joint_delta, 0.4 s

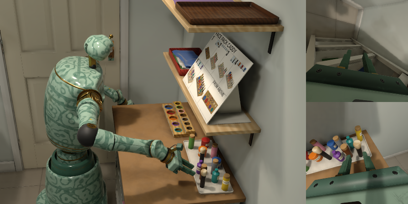R joints 51 101 -53 106 57 -22 -124, 564 -563 878, 83 -10 -55, -13 -99 -2, 35. L joints -11 54 -14 127 28 -64 -24, 410 333 623, 57 0 -82, 83 0 57, 35. Torso joints 173. Base. Camera 154 -1751 1896, 16 86 -48, 99 -16 4

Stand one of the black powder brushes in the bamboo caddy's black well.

R483443521440514503448500 L500500500500499500500500 B500500500
